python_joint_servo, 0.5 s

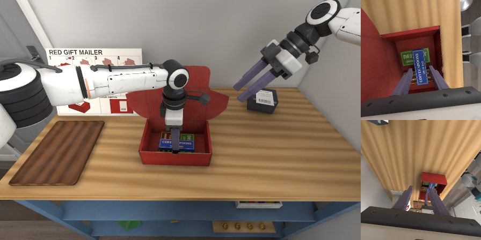R joints 103 38 -105 56 135 -78 -74, 604 -200 1069, 4 56 -83, -100 5 -1, 55. L joints 91 8 -102 69 95 -80 148, 523 16 917, 0 0 -100, -100 4 0, 56. Torso joints 401. Base. Head 0 44. Camera 152 0 1374, 72 0 -69, 0 -100 0
right.servo_j([1.801, 0.655, -1.836, 0.980, 2.354, -1.369, -1.284])
right.gripper.move(0.055)
left.servo_j([1.591, 0.135, -1.773, 1.202, 1.663, -1.390, 2.590])
left.gripper.move(0.056)
torso.move(0.401)
base.move(0.000, 0.000, 0.000)
head.move(0.001, 0.768)

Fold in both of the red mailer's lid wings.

right.servo_j([1.807, 0.654, -1.835, 0.978, 2.355, -1.376, -1.281])
left.servo_j([1.723, 0.262, -1.701, 1.326, 1.743, -1.518, 1.989])
torso.move(0.397)
base.move(0.000, 0.000, 0.001)
